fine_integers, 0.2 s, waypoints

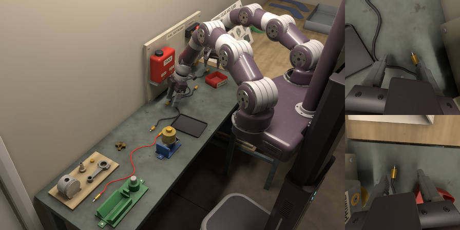R 600 -339 56, 11 -24 -96, -91 -41 0, 61. L 537 69 50, 11 28 -95, 92 -39 -1, 63. Base. Camera -261 957 959, 51 -57 -64, -73 -68 3
60050,-33948,5627,25020,-16081,3365,6100,53726,6852,5014,-24533,-16217,-3763,6300,0,0,0

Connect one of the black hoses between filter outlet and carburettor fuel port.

60867,-34112,4798,24932,-16153,3541,6100,54141,6935,4483,-24452,-16332,-3873,6300,2,7,-1
